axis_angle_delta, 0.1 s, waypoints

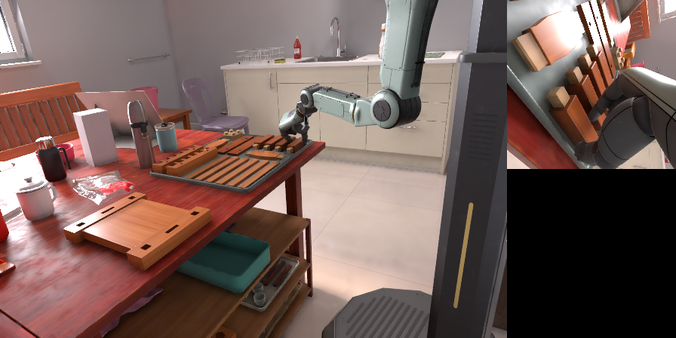R 574 -203 46, 11 -56 -82, 98 20 -1, 23, tips 20 27 149, 20 85 150, 8 52 90, -14 49 80. Base. Camera -255 902 469, 66 -66 -36, -73 -68 -9

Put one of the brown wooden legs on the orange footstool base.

position: -0.4 0.0 -0.6; gripper: 2.3; thumb: 0.0 0.0 0.0; index: 0.0 0.0 0.0; middle: 0.0 0.0 0.0; ring: 0.0 0.0 0.0
base: 0.0 0.0 0.0
